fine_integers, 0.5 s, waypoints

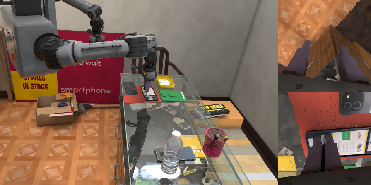R 544 -256 1018, 1 0 -100, 29 96 0, 9. L 475 252 1061, 0 -1 -100, 100 0 0, 50. Base. Camera -258 -1244 1723, 52 69 -50, 82 -56 9
54419,-25568,101828,4666,31007,30,899,47466,25245,106139,22156,22202,-69,5006,0,0,0

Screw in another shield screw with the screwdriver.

54315,-25642,102399,-471,31388,38,0,47420,25260,106127,22160,22205,-75,5006,-8,2,0
